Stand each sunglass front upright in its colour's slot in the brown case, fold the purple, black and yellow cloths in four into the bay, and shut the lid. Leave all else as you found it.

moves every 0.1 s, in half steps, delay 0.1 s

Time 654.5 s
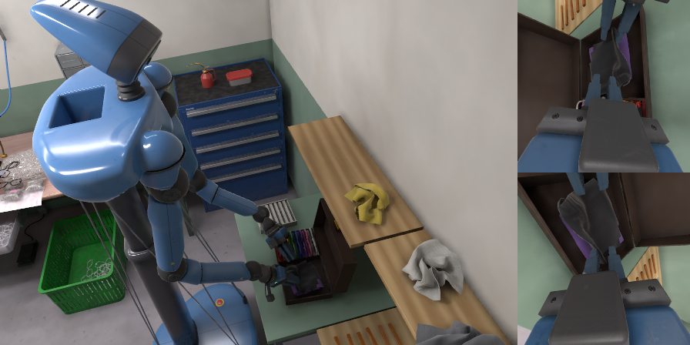C541 R501850475569570521572431493020e397767439 L501845500552561441427568507015e402769549

R476466492 L488474512504498510500
R476466492498498506500 L488472512504496514500
R476466494498496514500 L488470512504496514500
R478468496498496518500 L490472512506498512500
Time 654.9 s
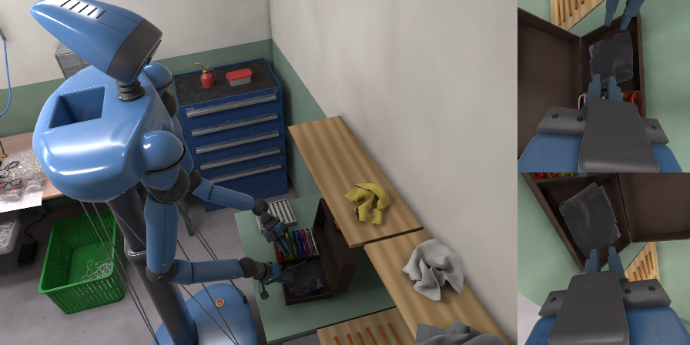C541 R496843473565573522576435495020e390764437 L498839503548568444421561507015e397769550

R482468496498494518500 L490474510506498512500
R484468496500494518500 L492474508504498512500
R486470498500496516500 L492476506504498512500
R490474498498498514500 L494478506504498510500
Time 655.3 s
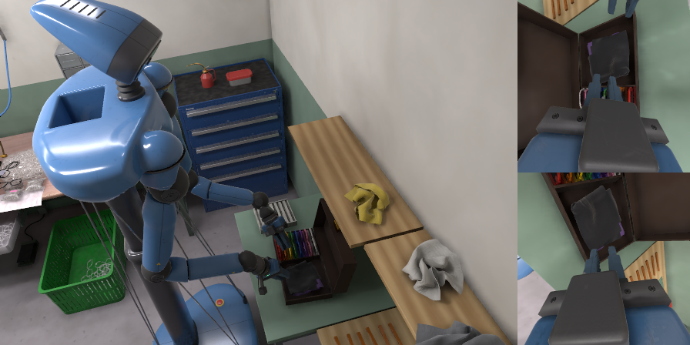C541 R492836473553581523584445498020e387763438 L496833505542574448416553508015e395769551

R492478498498498512500 L494482506502498508500
R496486500500498506500 L496490504
L498496502502500502500
hold
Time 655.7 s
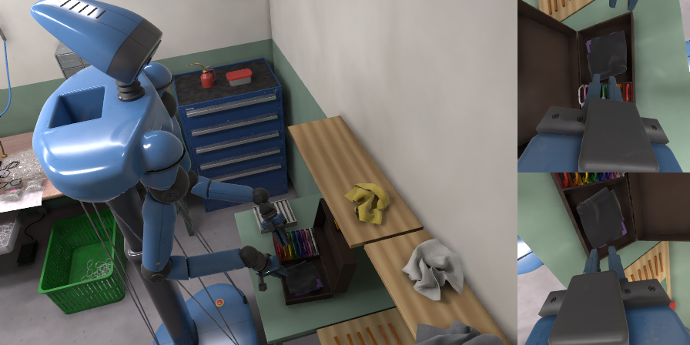C541 R491833472549584524587450500020e387764439 L495831506540577449414550508015e395769551

L502500498
hold
R500498498500500500504 L500498500500500500505
R508486496502502500500 L492490498504504498500
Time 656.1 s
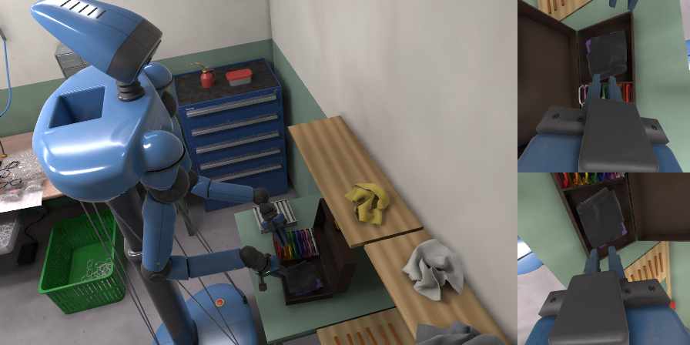C541 R491832472549584524587450500020e387764439 L495831506540577449414550508015e395769551

R518472494504508502503 L486480494510508496503
R526462492506510502500 L484474494516510494500
R528458490508510500500 L484468496520510494500
R530456487508512500500 L484464498520510492500
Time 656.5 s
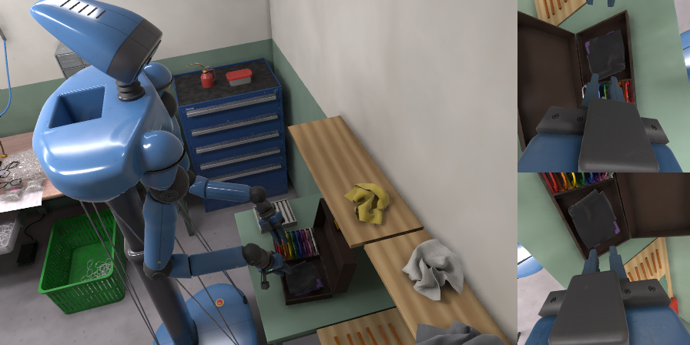C541 R496825470550583524587451491023e389764441 L492825505539580456417552520018e392769551

R532452485508512500503 L484458500520510490504
R532446485510512500500 L486452502522510490500
R530444485510514500505 L490446504524508488506
R532442483510514500500 L494438506524508486500
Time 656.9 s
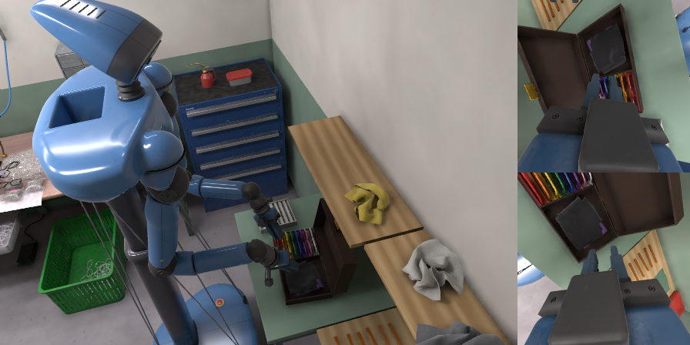C541 R503813467552581525585452479028e393766444 L489814506544583467423554535018e388769553

R532438483512514498500 L496432508524506486509
R532436483514514498500 L498426512524506484500
R532434481514512498504 L500418512524506482500
R530432479514512498500 L504410512526504480500
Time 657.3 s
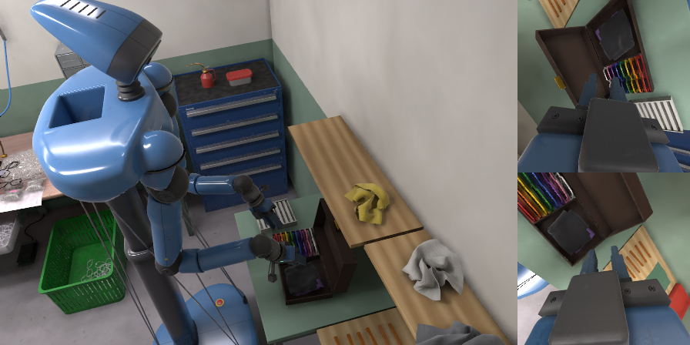C541 R509801464556579527582453467032e397767446 L488800508552583478431556547027e387769553

R528430482514514498500 L508406514526504478504
R528428482514514496500 L510404514524504478500
R528426482516512496504 L512402512522504480503
R528426484516512496500 L516400508522506480500
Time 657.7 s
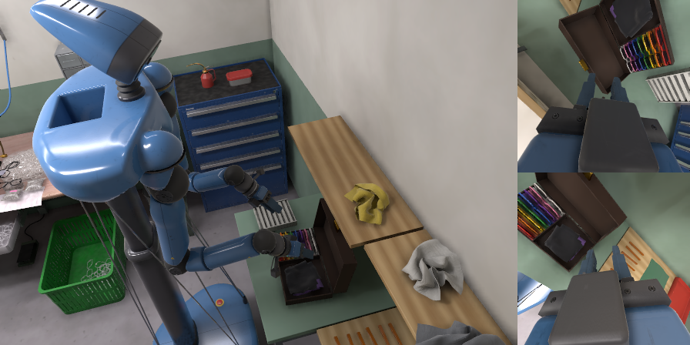C541 R516783459561573531576456453036e406768448 L490776511566575492444556561034e391769552

R528426484516512496500 L520400506524508482500
R526424484518512496500 L522400504524510484500
R526424486518512496505 L526402500524512484504
R524424488518510496500 L534406495526512486500
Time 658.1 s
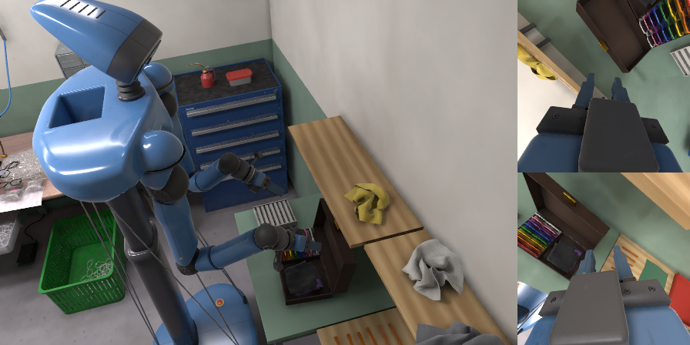C541 R522766455566567534570461440041e416769447 L495754512575566499456551574038e401769545

R524422490520510496500 L540410491526512490503
R524426488520510496500 L548420485526510494500
R526428488520508498503 L556432479526508498500
R528432486518504502500 L564446475524506504500
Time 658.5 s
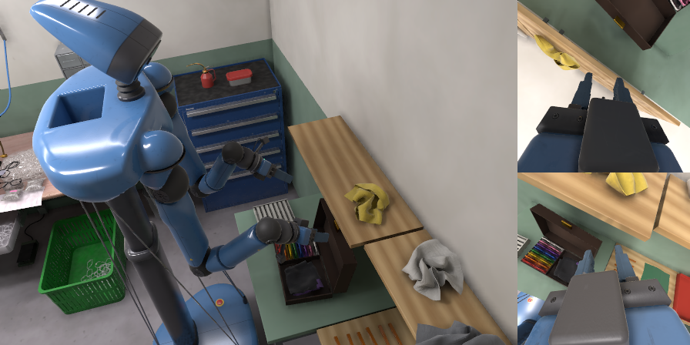C541 R526751453570560538565468431044e425769445 L504738510579561505465538585041e414765536

R530436483518502504500 L570456473522504506504
R536446481516502506500 L572468473520502508500
R540454481514500510504 L570478471516500512500
R542462481512496512500 L568486473514500512500
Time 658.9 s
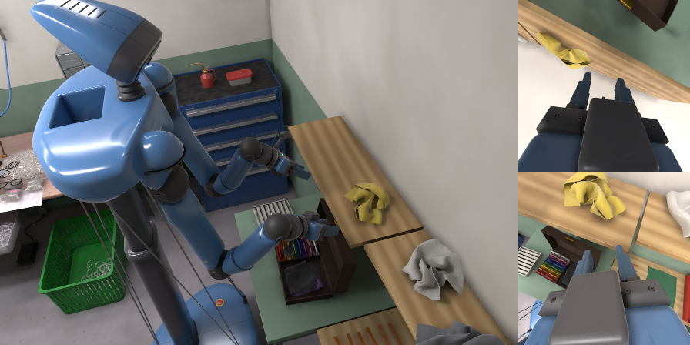C541 R534738449569558544564480426048e441766440 L519729503575564514465522591045e432755524

R542468479510496514500 L566492475512498514503
R542476479508494516500 L562496479510496514500
R540482479506492516500 L560500481510496514500
R536486481504494514500 L556506483510496514500
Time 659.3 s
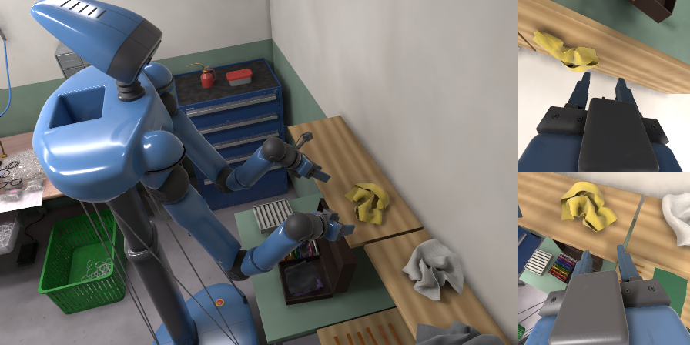C541 R544731444558562552570494429048e462756431 L536727498566571523461507592048e448740516

R530490485504494512505 L548510487508496514500
R518494492502496508500 L530508493504498508500
L510502498502500502504
R498496502500500500497
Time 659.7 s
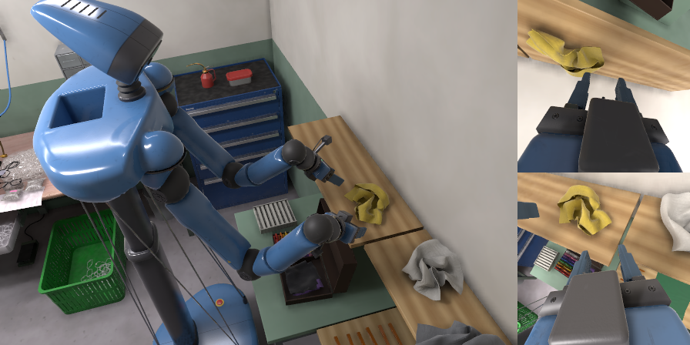C541 R549730442553565555572500431053e468752428 L543729496561574528459500591048e453734513

hold
hold
L500500500498500500504
hold
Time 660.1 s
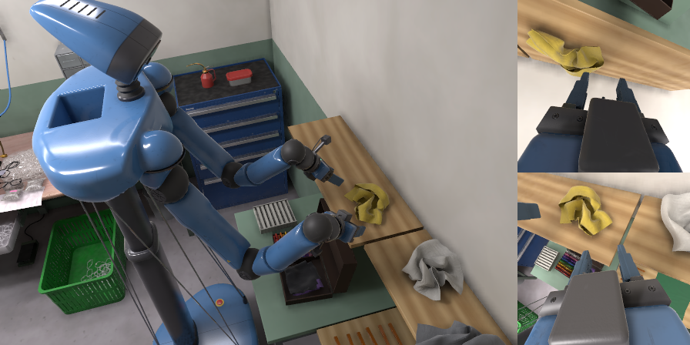C541 R548730442553565555572500431050e468752428 L542729496561574527459500591052e453734513

hold
hold
hold
L498500500500500500503
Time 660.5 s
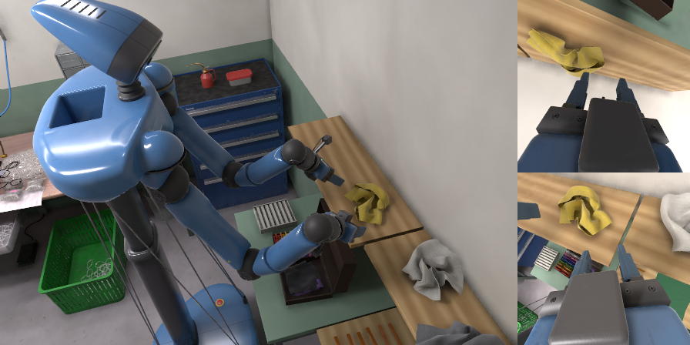C541 R549730442553565555572500431050e468752428 L543729496561575527459501591052e453734513

R498500500 L498500500
L498500500
L498500500
R498500500 L498498500500500500494
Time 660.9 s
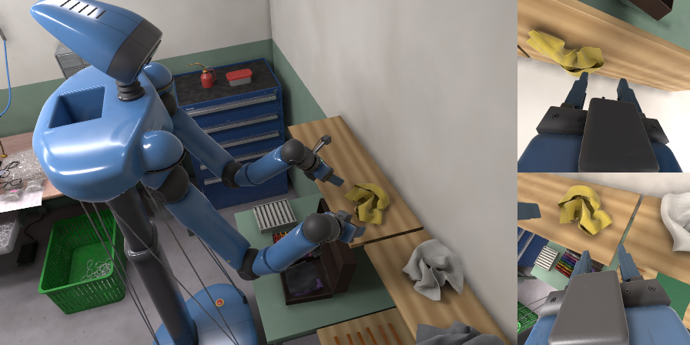C541 R549730442553565555572500431050e468752428 L542729496561575527459500591055e453734513

hold
hold
L498500500500500500504
L500500500500500500514
hold
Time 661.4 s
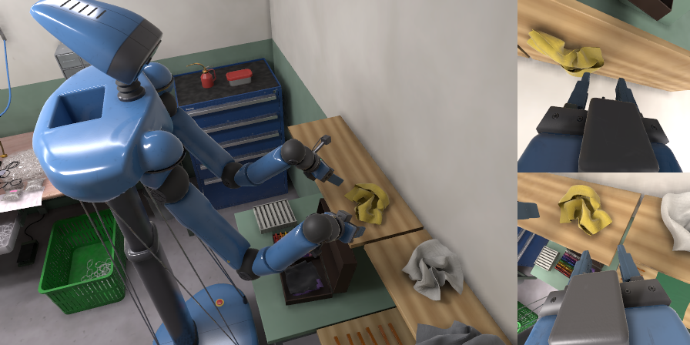C541 R548730442553565555572500431050e468752428 L542729496561575527459500591056e453734513

L500500502500500500494
hold
L498498500
hold
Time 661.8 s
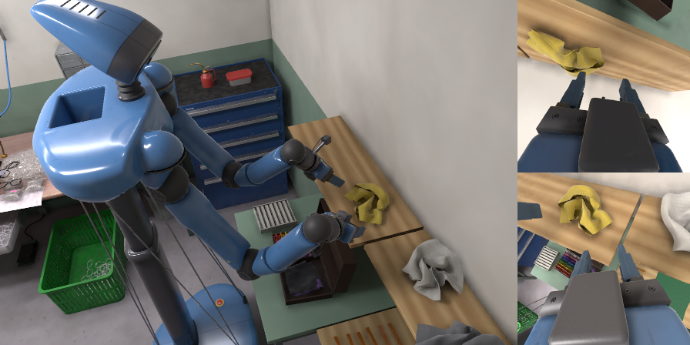C541 R548730442553565555572500431050e468752428 L542729496561575527459500591063e453734513

R500500502500500500503 L500498500500500500493
R500502504496498498500 L502502500496496500500
R500504510490496496497 L506506500490492500500
R502506514488496494500 L508508500484490502500
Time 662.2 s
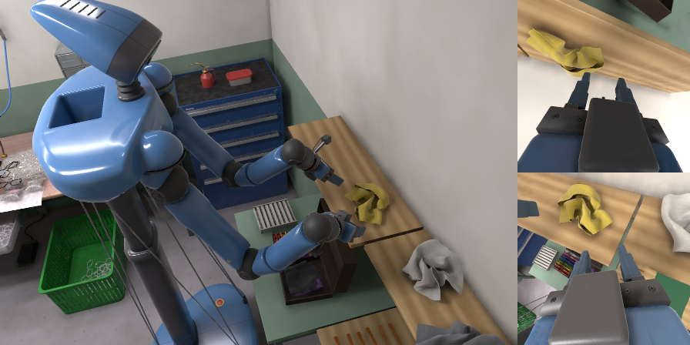C541 R548731443553566554573497432053e468752429 L543729496560576526457504590049e453733514

R502506516486496494491 L508506500480488504500
R502506518484496494500 L510506500480484504500
R502508520482494494500 L510508498478484504503
R502508520482494494500 L510508498478482504500
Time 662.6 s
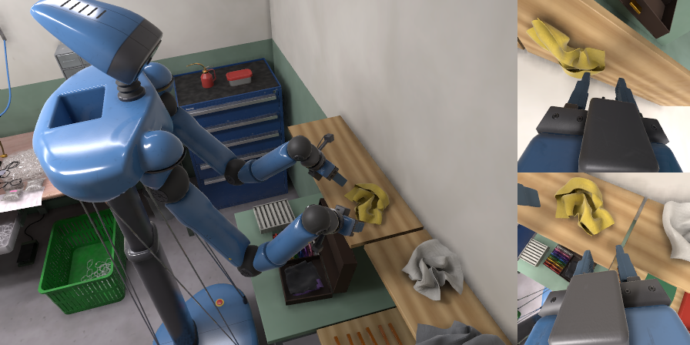C541 R549732447554569547575485436044e468753433 L545731495555581520447516583049e456731515

R502508518482494492495 L512508498478482506497
R502510518480494492500 L512508498476480506500
R502508520478494494500 L512508498476478506493
R502508522478492494500 L514508498476478508500
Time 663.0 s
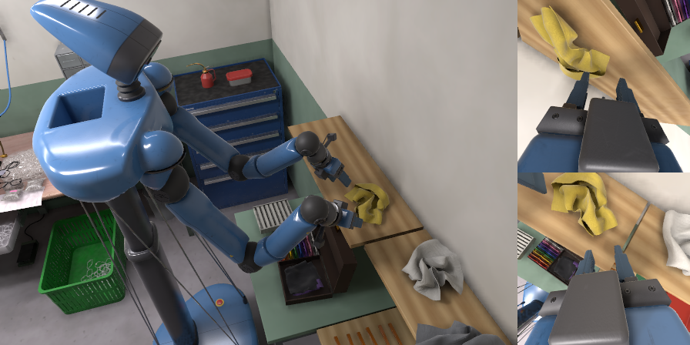C541 R550734451556573540577474442039e468754436 L548733495549586514435525572052e459728516

R502508520478492494495 L514506498476478510492
R502508520478492494500 L514508498478478510500
R502508520478492494497 L514508498478478512500
R502508518478492496500 L512508498478476512500
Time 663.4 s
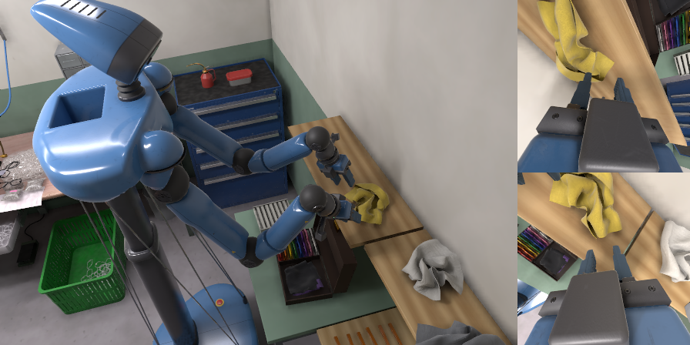C541 R551737456557577530579460454031e468754443 L551735494539592505420531552044e465721519

R502508518478492496500 L512506498480474512500
R504510518478492496500 L512506498482476514503
R504510516478492498495 L512506500482476516496
R502508516478492498500 L510508500484476516500
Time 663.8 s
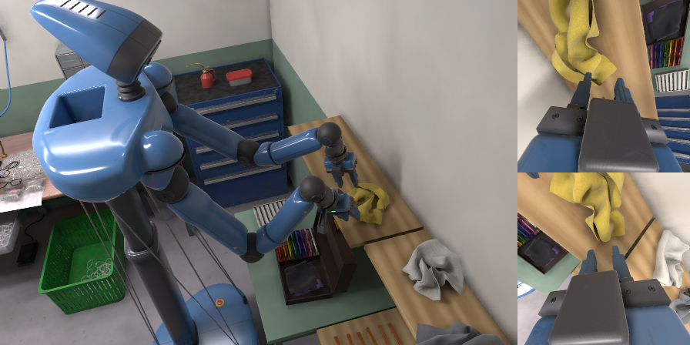C541 R551739459557579521580452465026e468754446 L554737494529596499410528533044e468716520

R502508516480492498500 L508508498486478516500
R502510516480492500500 L506510498488480518506
R502508516482492500496 L506510500490480518500
R502508514482492500500 L502510500492480518500
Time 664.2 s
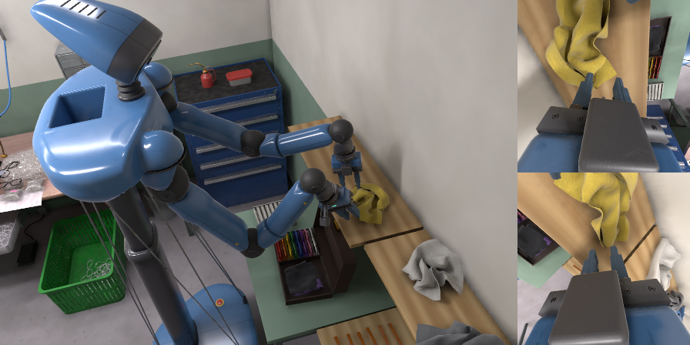C541 R552741463556582512582447478022e468754451 L556739494517598494403517515039e473706522

R502508512484492502500 L496512500496484518500
R502506512486494502500 L490514502498486516500
R502506510486494500500 L486514504500488516503
R502504506490496500500 L486512504500494512500
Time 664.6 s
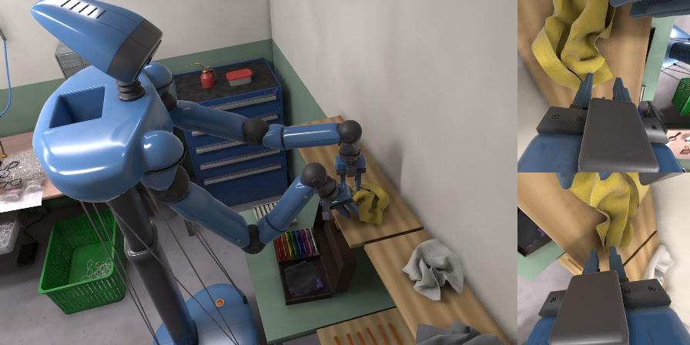C541 R553742465555583505583446489022e468754454 L555743494504600493400504502039e477695523

R500500502496500500503
hold
R498500500500500500500 L500498500500500500496
hold
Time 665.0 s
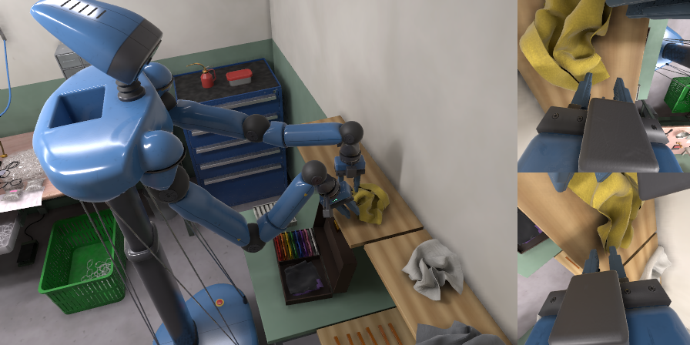C541 R553743466555584503583445492022e468753455 L553744494500600493400500500042e477691523

R500500500500500500503
R500498500500500500495 L500498498500500500507
hold
L498498500
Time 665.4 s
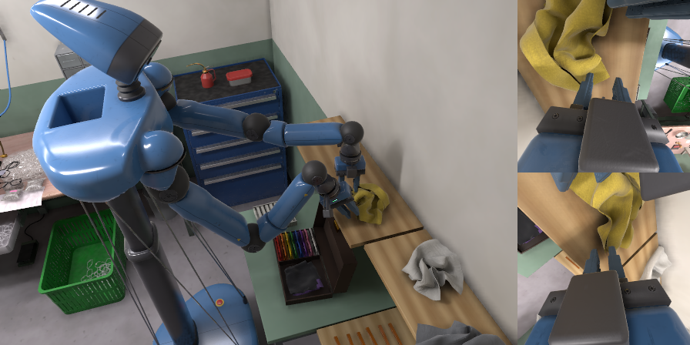C541 R553743466555584503583446492020e468753455 L554743494500600493400500500038e477689523

hold
hold
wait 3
L500498500
hold
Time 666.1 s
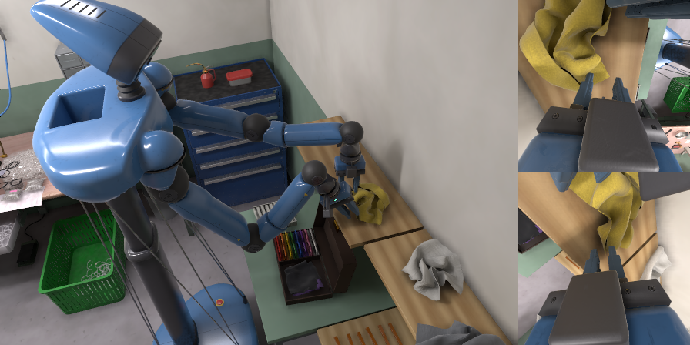C541 R553743466555584503583446492020e468753455 L553743494500600493400500500038e477690523

hold
R500500500 L500500500
R504506500 L500504500
R506510498500500500503 L500506500
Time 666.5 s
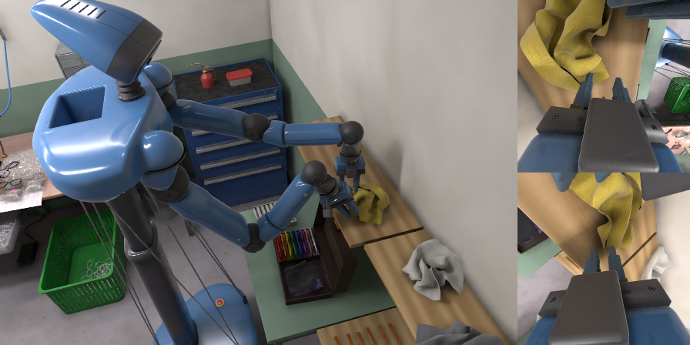C541 R553743466555584503583446492020e468753455 L553743494500600493400500500038e477690523

R506510498 L500510500
R506510500 L500510500
R508510500 L498512500
R508510498500500500494 L498514500
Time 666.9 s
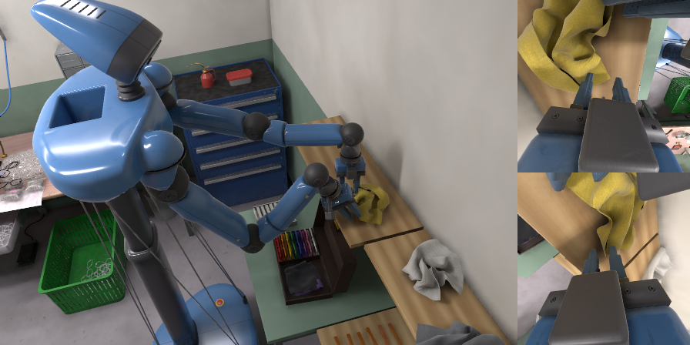C541 R555745466555584503584446492023e468754455 L554745494500600493400500500038e477689523

R506510498 L500512500
R506510498500500500490 L500510500
R504506500 L500508500
R502502500500500500496 L500506500
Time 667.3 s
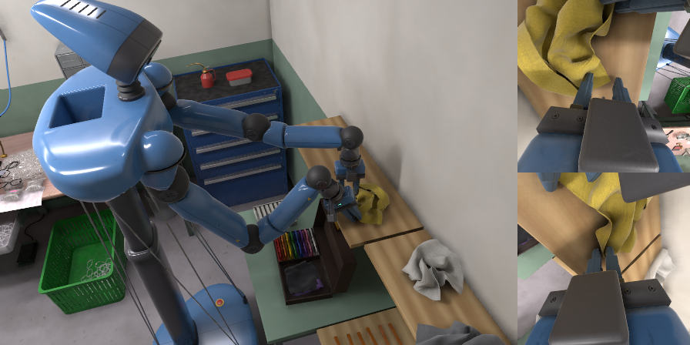C541 R557748465555584503584446492013e468754455 L553749494500600493400500500038e477690523

R502502500 L500502500
R502502500500500500497
R502502502
R502502502500500500506 L498500500
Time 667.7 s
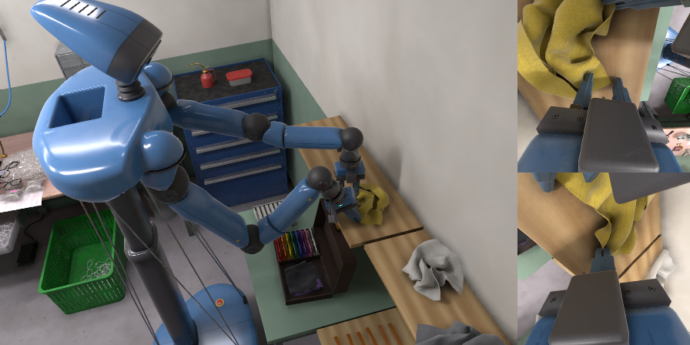C541 R557748465554584503584446492002e468754455 L554749494500600493400500500038e477690523

R500502500
R500504500
hold
R500506500500500500495
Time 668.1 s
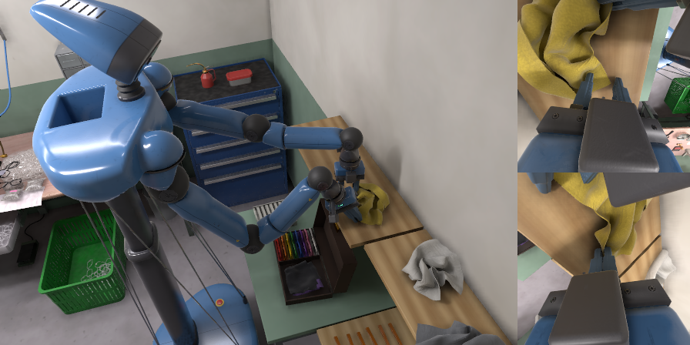C541 R557748466555583503583445492005e467754455 L553749494500600493400500500038e477691523

hold
hold
R500508500
R502506500
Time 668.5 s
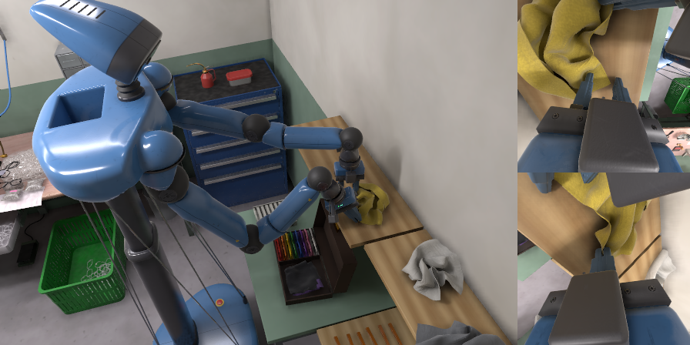C541 R557749466555583503583445492002e467754455 L553749494500600493400500500038e477691523

hold
hold
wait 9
L502506500500500498500
L502510500500500494500
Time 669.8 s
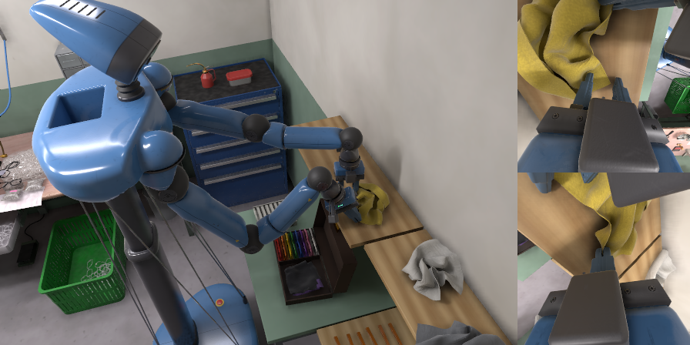C541 R557749466555583502583445492002e467754455 L553749494501600493400501500038e477693523

L500514498500498494500
L500512498500498494500
hold
hold
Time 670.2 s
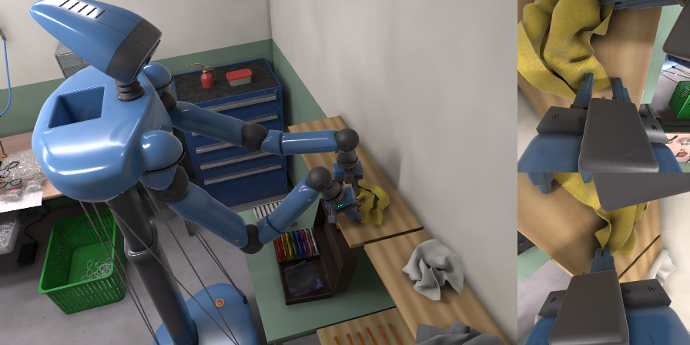C541 R557749466555583502583445492002e467754455 L553750494506600493400506499037e475701524

L500510500
L500508500500500500500
hold
L500508500500500500495
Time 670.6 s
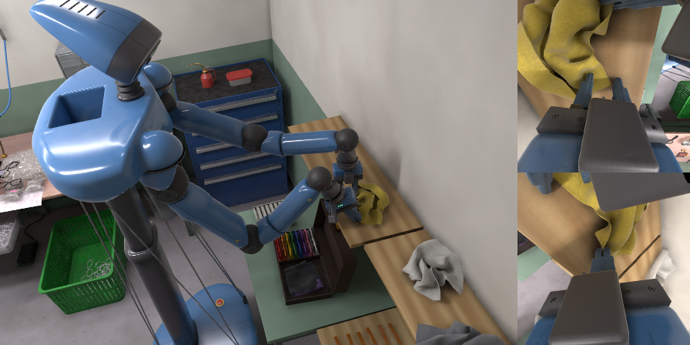C541 R557749466555583502583445492002e467754455 L553750494506600493400506499038e475702523

hold
hold
hold
L506508500500500500494
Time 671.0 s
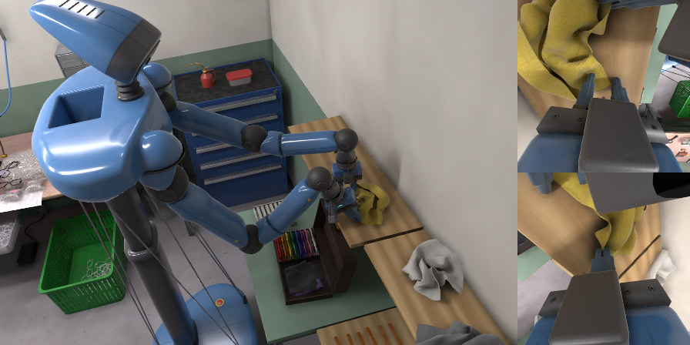C541 R557749466556583503583445492002e467754455 L553750494505600493400505500033e475702523

hold
L506506500500500500493
hold
L504506500498500498495
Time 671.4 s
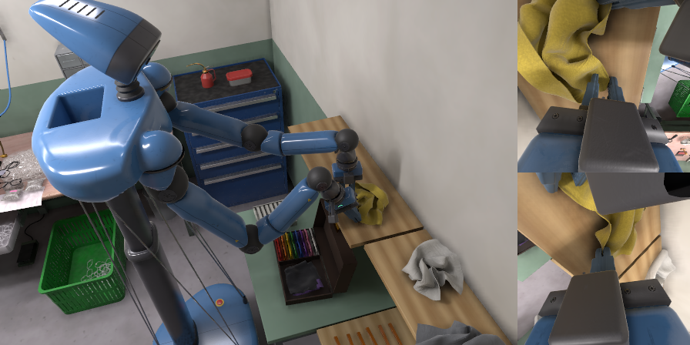C541 R557749466555583503583445492002e467754455 L553750494505600493400505500021e475701523

hold
L502508500
hold
R502502500 L502500500
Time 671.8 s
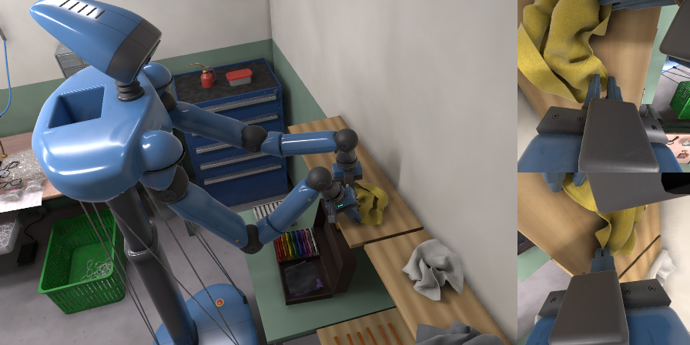C541 R557749466555583503583445492002e467754455 L553750494506600492400506500016e475702524

hold
R502502500500500500500 L502502500
hold
hold
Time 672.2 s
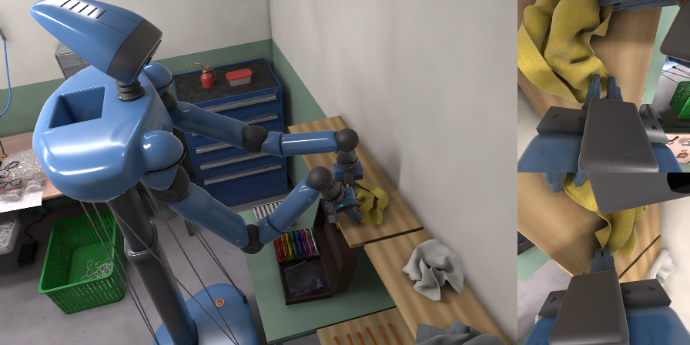C541 R557749466555583502583445492002e467754455 L553750494506600492400506500016e475702524

hold
L502504500
hold
L500506500
L500506500500500500496
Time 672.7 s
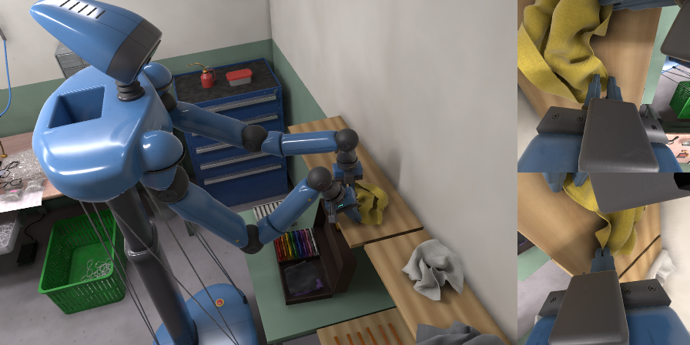C541 R557749466555583502583445492002e467754455 L553750494506600492400506500016e475702524

hold
L500504500
hold
L500506500500500500497
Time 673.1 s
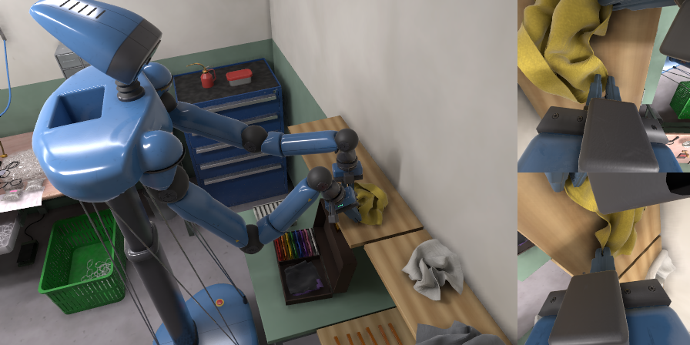C541 R557749466555583502583445492002e467754455 L553750494506600492400506500012e475702524

hold
L500506500500500502497
hold
hold
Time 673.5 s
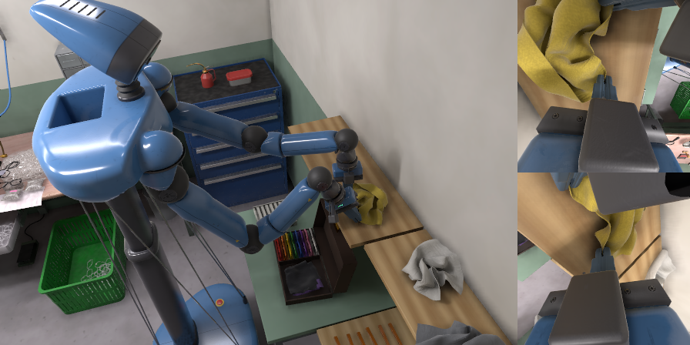C541 R557749466555583502583445492002e467754455 L553750494506600493400506500002e475702523

L500506500500500500500
L500504500
hold
hold
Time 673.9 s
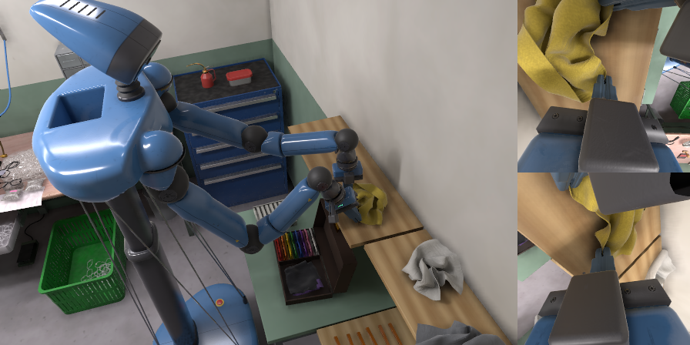C541 R557749466555583502583445492002e467754455 L553750494506600493400506500002e475702523

L500506500
hold
hold
hold
hold
L500504500
hold
hold
L500506500
hold
hold
hold
L500504500
hold
L500506500
hold
hold
hold
hold
hold
L500504500
hold
hold
L500506500
hold
hold
L500504500
hold
hold
L500506500
hold
hold
hold
L500504500
hold
L500506500
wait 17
R498492500502498498500 L502498500498500496500
R496484498502494496500 L504492502498498490500
R496480496502492496500 L504486502500496488500
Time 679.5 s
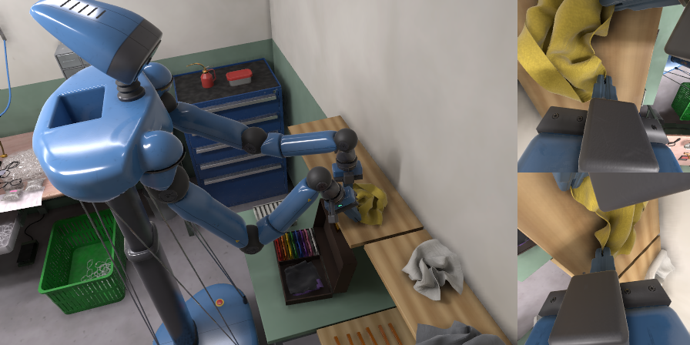C541 R557747465556582504582444493002e467754454 L554749494510599492400510499002e474706524

R494480496502490496500 L502484502500496486500
R492480496504488496500 L500484502498498484500
R492482494504488496500 L496484504498498484500
R494484494504488496500 L494484504500496482500
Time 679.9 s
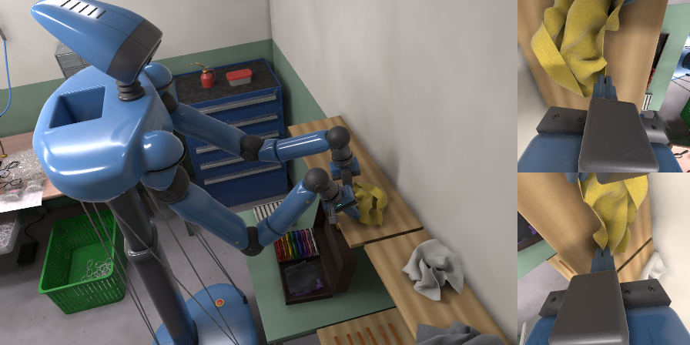C541 R556743464558581511581442499002e467754452 L554746495521597491402521496002e470715524

R494486494504488498500 L492486506500494482500
R494486494504488496500 L490486508500494482500
R494484494504486496500 L488486508500494482500
R492486494502486496500 L486486508498494482500
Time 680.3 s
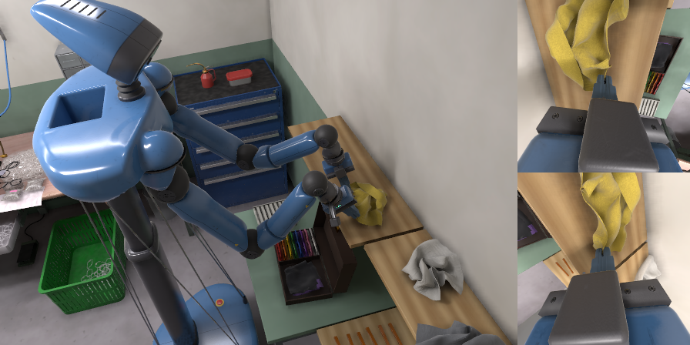C541 R554740463559579519579439505002e468754449 L552743497536593492407535492002e465725525

R492486494502488496500 L484484508498494482500
R492486492504488496500 L480484510498494482500
R492486492504486496500 L480486512500494482500
R492488494502486496500 L480486512500494482500
